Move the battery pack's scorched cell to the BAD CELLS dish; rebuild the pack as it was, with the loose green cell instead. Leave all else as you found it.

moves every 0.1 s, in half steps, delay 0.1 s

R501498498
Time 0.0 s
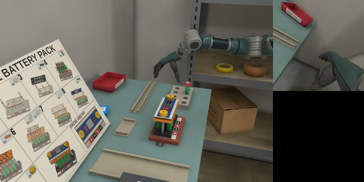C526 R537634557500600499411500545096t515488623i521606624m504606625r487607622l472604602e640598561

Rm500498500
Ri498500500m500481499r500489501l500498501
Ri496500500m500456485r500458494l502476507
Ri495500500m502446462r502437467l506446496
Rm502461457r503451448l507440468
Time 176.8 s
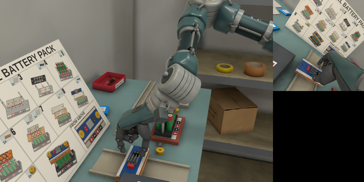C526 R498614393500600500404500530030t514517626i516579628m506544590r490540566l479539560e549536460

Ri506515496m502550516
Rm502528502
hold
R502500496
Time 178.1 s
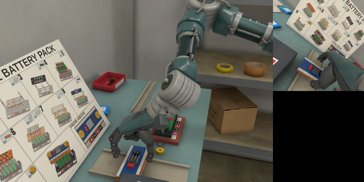C526 R498618393500600500404500529073t515504624i524591626m506592625r490540566l479539560e548539459

R503520498500498500500t500501500i500498500m500498500r499500500
R502518496t500498500
R502516496r500500501l500500501
R501516497501498502500e496504493
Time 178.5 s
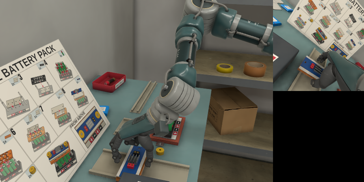C526 R498622393500600499404500528067t515507625i524589626m506589626r490540566l479540559e547541459

R501514497
hold
R503504498
R502500499
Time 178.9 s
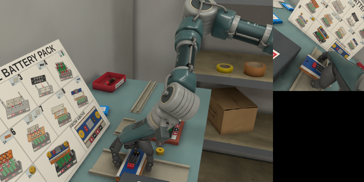C526 R498625393499600500404500527068t515506625i524588626m506589626r490540566l479539560e546542458

hold
Rt500501500m500499500
Rt500504500i500496500m500495500
hold
Rt500504500i500496500m500495500
Rt500504500i500496500m500495500
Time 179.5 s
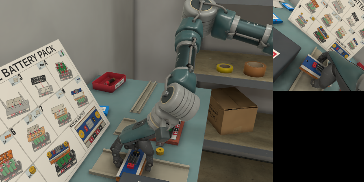C526 R498625393499600500404500527062t515509625i524585626m506585626r490540566l479539560e546542458

Rt500504500i500496500m500495500
Rt500504500i500495500m500495500
Rt500499500i500495500m500495500
Ri500495500m501500500
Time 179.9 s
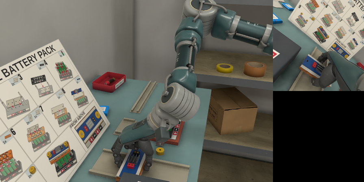C526 R498625393499600500404499527054t515512625i524581626m506580626r490540566l479539560e546542458

Rt500507499i500498499m500497499r500500499l500500499
Rt501517498i500496499m500494498r500500497l500500497
Rt502525496i499492499m500490497
Rt501522497i499491499r500500497l501500497
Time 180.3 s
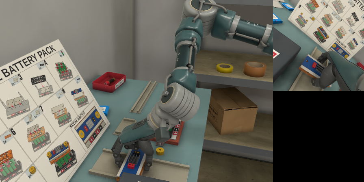C526 R498625393499600500404500527051t515512624i524579625m506579625r490540565l478539559e546542458

Rt501523496i499488498m500487497r500500497
Rr500500497l501501498
Rr500500497l500501498
hold
